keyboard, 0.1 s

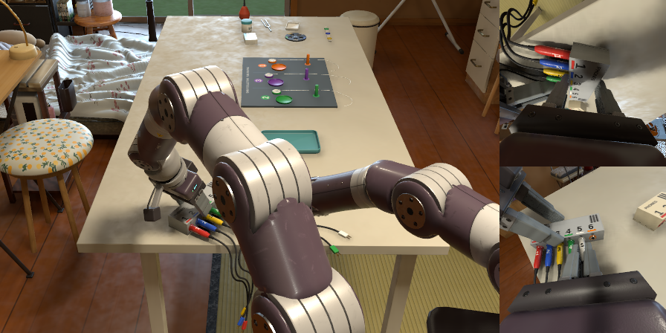R -35 714 917, -73 49 49, 56 0 83, 11. L -114 703 912, 26 87 42, -83 -1 55, 50. Camera 1500, 0 56 83, 100 0 0

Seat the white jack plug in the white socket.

R> d3 f1 s2 e1 x11 L> x10
